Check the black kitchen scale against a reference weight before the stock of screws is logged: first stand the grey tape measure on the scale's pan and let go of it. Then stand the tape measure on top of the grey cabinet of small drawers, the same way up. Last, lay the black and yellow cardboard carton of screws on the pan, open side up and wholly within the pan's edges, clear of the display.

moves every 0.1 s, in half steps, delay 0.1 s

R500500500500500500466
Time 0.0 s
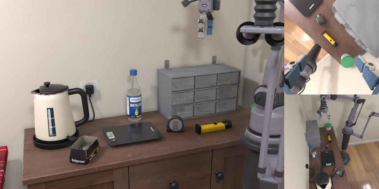C518 R563544561500600500543500590106

R494510497500498500500
R484524496500496500500
R471546491500492500500
R455570487500488500500
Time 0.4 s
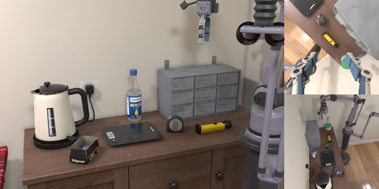C518 R561547560500600500541499591072

R444586483500486500500
R440592483500484500500
R442596483500484500500
R446598484500484502500
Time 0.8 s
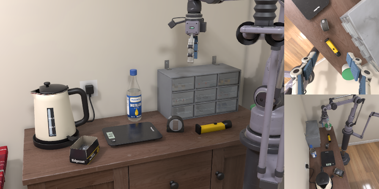C518 R549566557501600501531499595072

R452600484498484502500
R457600487498486500500
R463602488500486500500
R469606491500484502500
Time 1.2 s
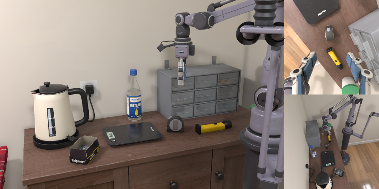C518 R539588554501600500520500598072

R477602494500484502500
R484592496500486500500
R492572497500490500500
R498548498500494500500
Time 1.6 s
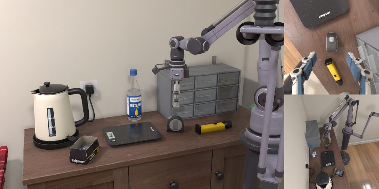C518 R535609553500600500510500600072

R500524500
R500508500500498500500
hold
hold
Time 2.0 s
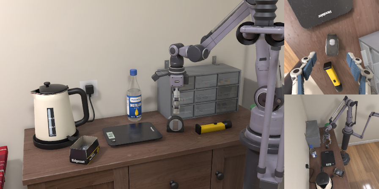C518 R534614553500600500507500600072

R500510500
R500526502
R500548502500498500500
R500564502
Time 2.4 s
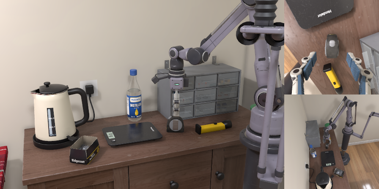C518 R534618553500600500507500600072

R500562502
R500550502
R500534500
R500522500
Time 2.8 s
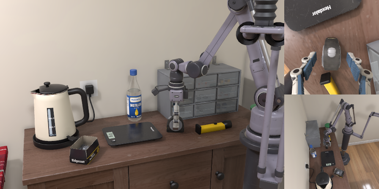C518 R534630553500600500506500600072

hold
R500502500
R500500500500500500460
R500500500500500500460
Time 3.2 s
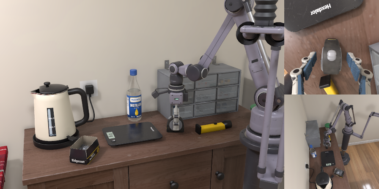C518 R534632553500600500506500600072

R500500500500500500460
R500500500500500500470
hold
hold
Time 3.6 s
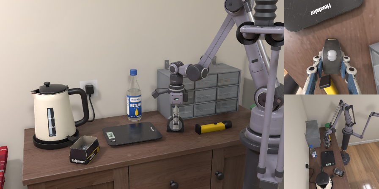C518 R534632553500600500506500600031

R500500500500500500491
hold
hold
R500484500
R496468499
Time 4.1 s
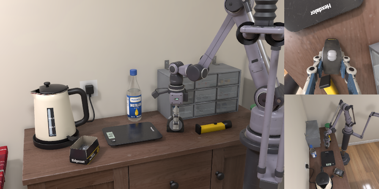C518 R534632553500600500506500600031

R475450494500506500500
R447442488500512500500
R422450480500518500500
R406466477500522502500
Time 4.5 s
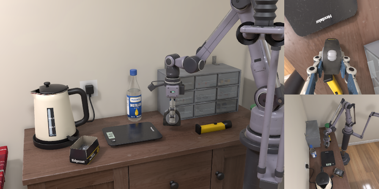C518 R529623552501600500511500599031

R398480476500524502500
R396488476500524500500
R399502474500524500500
R406514477500522502500
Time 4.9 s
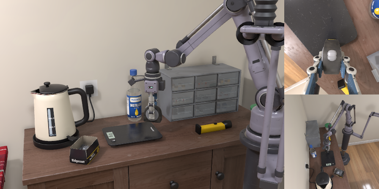C518 R508618547501600500527500596031

R432532483500516502500
R461542490500510502500
R484538496
R496526499
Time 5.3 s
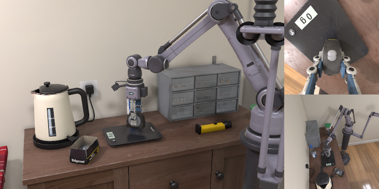C518 R493624543500600500539500592031

R500516500
hold
R500502500
hold
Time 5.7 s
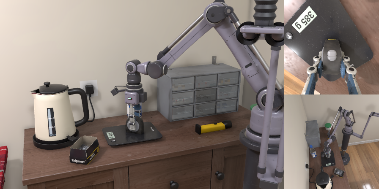C518 R492628543500600500540500592031

hold
R500498500
hold
hold
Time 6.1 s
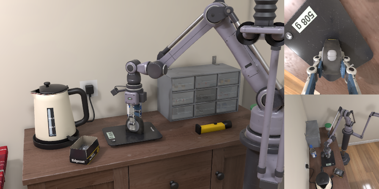C518 R492628543500600500540500592031

hold
R500500500500500500540
hold
hold
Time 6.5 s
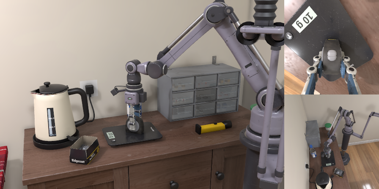C518 R492628543500600500540500592034

hold
hold
hold
R500496500
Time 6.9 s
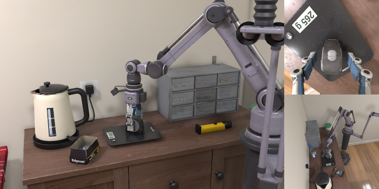C518 R492628543500600500540500592071

R502486500
R502472500
R500454502
R500448502
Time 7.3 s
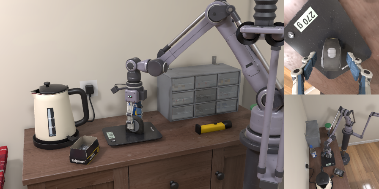C518 R492624543500600500540500592071

R500460500
R500478500
R500490500
hold
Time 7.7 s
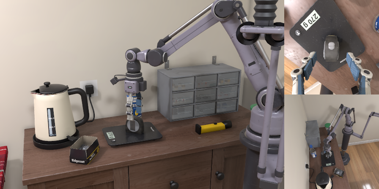C518 R492616543500600500540500592071

hold
R500514500
R500530500
R498544500
